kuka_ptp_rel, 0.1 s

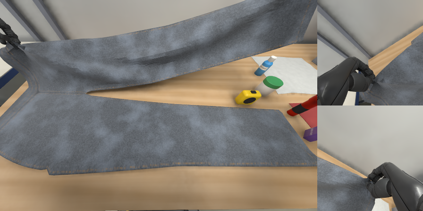R joints 139 53 -77 79 75 -86 29, 631 -360 302, 24 -2 -97, 97 -9 24, 0, tips 19 48 121, 22 61 126, 5 54 124, -13 51 122, -27 53 109. L joints 138 74 -93 86 80 -70 20, 607 494 174, 21 3 -98, -97 -13 -21, 0, tips 15 -52 120, 23 -55 126, 7 -57 127, -13 -49 121, -27 -51 109. Torso joints 100. Base. Head 0 38. Camera 231 1 347, 56 0 -83, 0 -100 0

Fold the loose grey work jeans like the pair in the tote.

L: GRIP(0.1)
L: SET_thumb({thumb_x -0.4, thumb_y -1.3, thumb_z 0.1})
L: SET_index({index_x -0.1, index_y 0.2, index_z -1.1})
L: SET_middle({middle_x 0.3, middle_y 1.2, middle_z -1.4})
